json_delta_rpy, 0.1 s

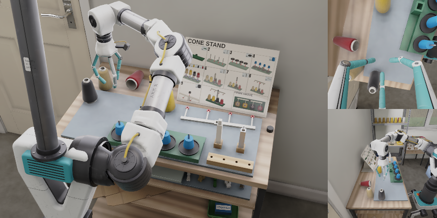R 620 78 150, -1 0 -100, -94 34 0, 49, tips 0 -31 200, 26 15 199, -27 15 199. Base. Camera -488 -485 1103, 70 22 -68, 26 -96 -4

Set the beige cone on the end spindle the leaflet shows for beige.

{"arm": {"position": {"x": 4.2, "y": 4.9, "z": -1.5}}}
